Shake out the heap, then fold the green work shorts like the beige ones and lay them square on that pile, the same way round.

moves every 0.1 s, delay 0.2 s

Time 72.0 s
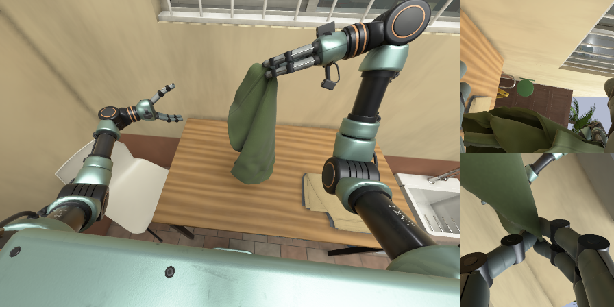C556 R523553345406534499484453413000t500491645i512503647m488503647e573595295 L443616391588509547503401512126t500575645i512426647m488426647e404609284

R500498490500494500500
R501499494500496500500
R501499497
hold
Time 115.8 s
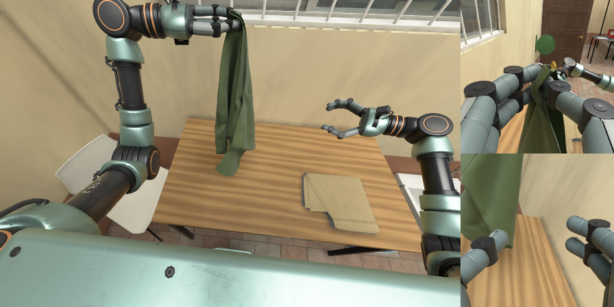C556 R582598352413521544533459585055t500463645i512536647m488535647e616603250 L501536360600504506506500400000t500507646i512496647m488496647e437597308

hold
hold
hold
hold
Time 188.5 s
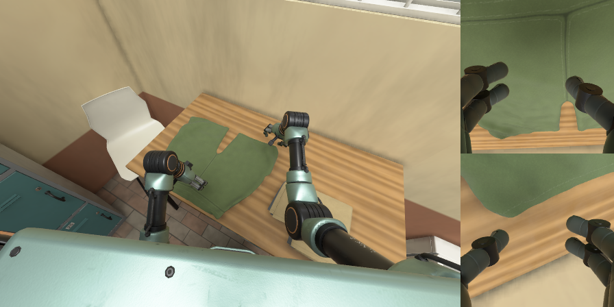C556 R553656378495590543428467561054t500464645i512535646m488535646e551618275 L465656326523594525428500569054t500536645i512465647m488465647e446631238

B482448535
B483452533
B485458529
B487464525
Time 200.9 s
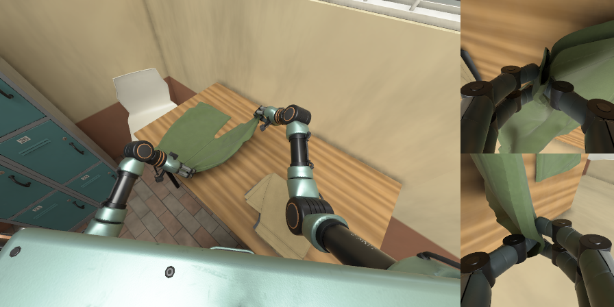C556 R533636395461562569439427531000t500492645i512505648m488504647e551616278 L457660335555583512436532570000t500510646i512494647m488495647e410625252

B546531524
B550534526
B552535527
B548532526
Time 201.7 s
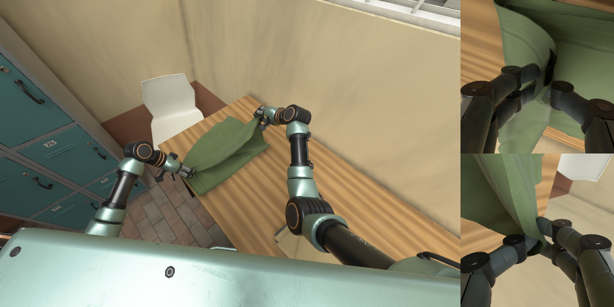C556 R534637395461562568439427531000t500492645i512505648m488504647e550616279 L458661335555583512436532570000t500510646i512494647m488495647e409625252

hold
hold
hold
hold
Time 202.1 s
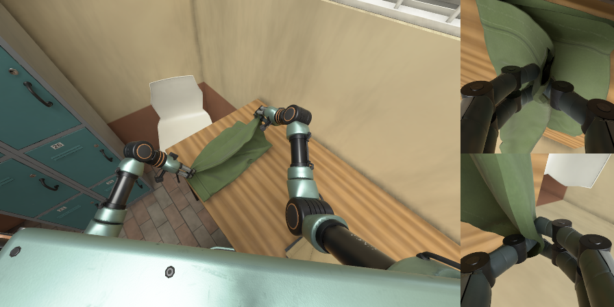C556 R534637394461562568439427532000t500492645i512505648m488504647e553616274 L458661334555583512436533569000t500510646i512495647m488495647e411625248

hold
hold
hold
hold
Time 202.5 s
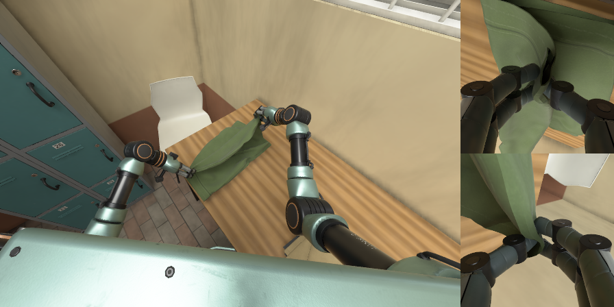C556 R533636396461562569439427531000t500492645i512505648m488504647e552616277 L457660336555583512436532570000t500510646i512495647m488495647e410625251

hold
hold
hold
hold
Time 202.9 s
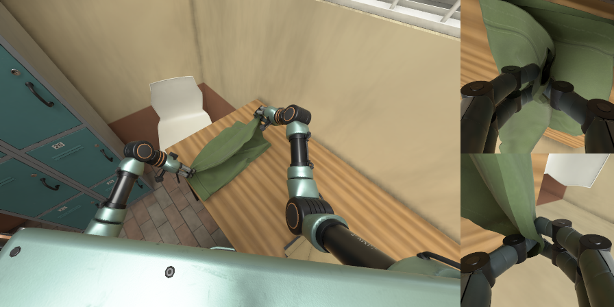C556 R533636395461562569439427531000t500492645i512505648m488504647e552616277 L457660335555583512436532570000t500510646i512495647m488495647e410625251

hold
hold
hold
hold
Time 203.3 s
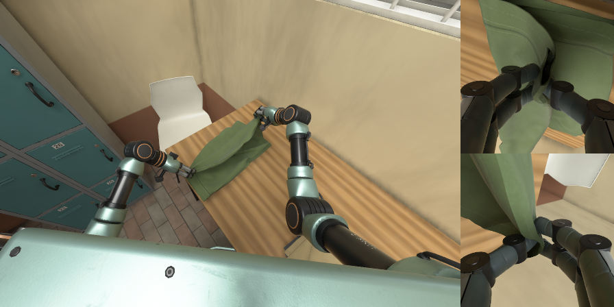C556 R533636395461562569439427531000t500492645i512505648m488504647e552616277 L457660335555583512436532570000t500510646i512495647m488495647e410625251

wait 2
R501499498 L501499498 B501501500
R502499497 L502499497 B502502500
R503499495 L503499496 B503503500
R504499494 L503499495 B504503500
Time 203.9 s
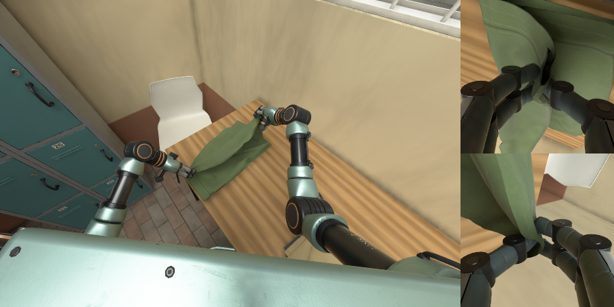C556 R533636395461562569439427531000t500492645i512505648m488504647e552616277 L457660335555583512436532570000t500510646i512495647m488495647e410625251

R505499493 L504499493 B505504500
R506499492 L506499491 B507506500
R507498491 L507499490 B508507500
R506499491 L507499490 B509507500
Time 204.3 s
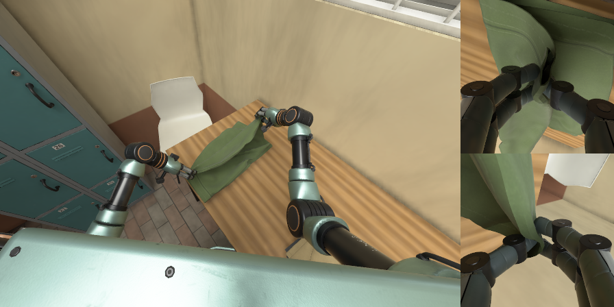C556 R535637393461562569439427531000t500492645i512505648m488504647e553617275 L459660334555583512436532570000t500510646i512495647m488495647e411625249

R507500490 L507499490 B509508500
R508499488 L508499488 B510509500
R509498486 L509499487 B511510500
R509499486 L509499487 B511510500
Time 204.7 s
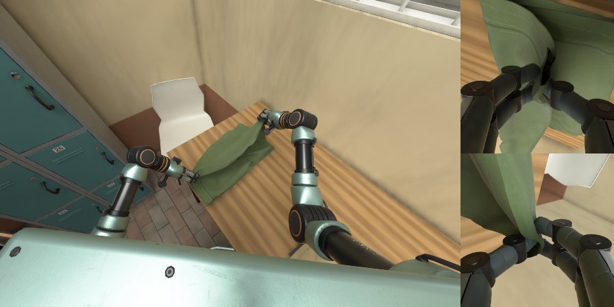C556 R538637390461562569439427531000t500492645i512505648m488504647e554619272 L462660330554583512436532570000t500510646i512495647m488495647e413626246

R510499487 L509499487 B512510500
R510499486 L510499486 B512510500
R510499486 L510499486 B512511500
R510499486 L511499486 B512511500
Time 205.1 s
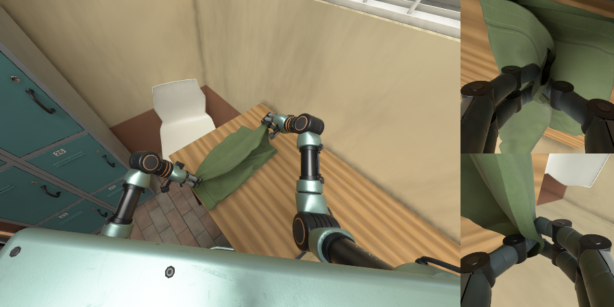C556 R542637384461562569439427531000t500492645i512505648m488504647e557622268 L466660325555583512436532570000t500510646i512495647m488495647e417628241

R510498485 L510499485 B513511500
R510499486 L509499486 B513511500
R511499486 L510499485 B513511500
R510499487 L510499486 B512510500
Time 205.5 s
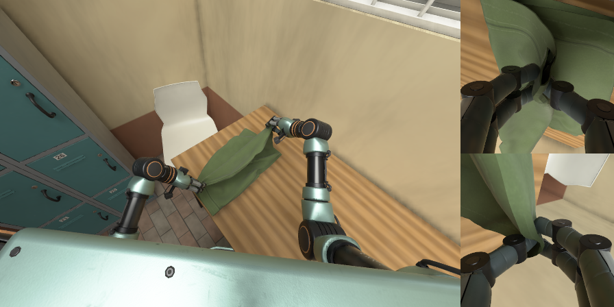C556 R545636379461562569439427531000t500492645i512505648m488504647e560624264 L469660320555583512436532570000t500510646i512495647m488495647e422629236

R509499487 L509499487 B512510500
R509499486 L509499487 B511510500
R508498487 L508499487 B511509500
R508499488 L508499488 B510509500
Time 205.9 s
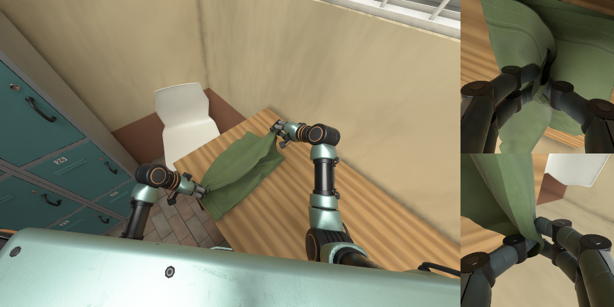C556 R549636374461562569439427531000t500492645i512505648m488504647e564626259 L473660314555583512436532570000t500510646i512495647m488495647e428629230

R508499490 L508499489 B509508499
R507500491 L506499491 B508507499
R505498491 L505499492 B507506500
R504498492 L505499493 B506505500
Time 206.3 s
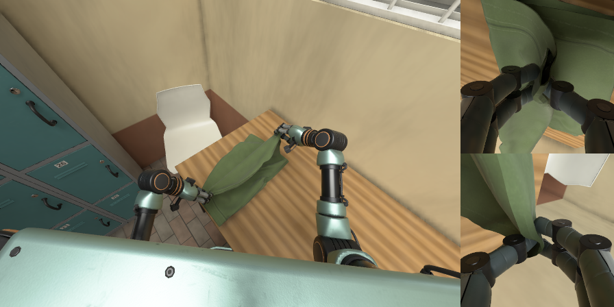C556 R553637369461562569439427531000t500492645i512505648m488504647e569627254 L477660309555583512436532570000t500510646i512495647m488495647e435629224

R504499494 L504499494 B505504500
R503499495 L503499495 B504504500
R502499496 L502499496 B503503500
hold
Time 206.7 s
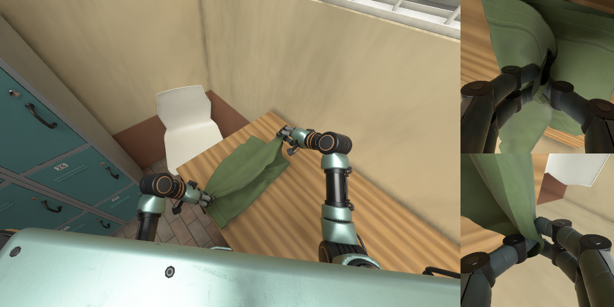C556 R555636366461562569439427531000t500492645i512505648m488504647e572628251 L479660306555583512436532570000t500510646i512495647m488495647e440628221

L500500498
R501499499
hold
hold
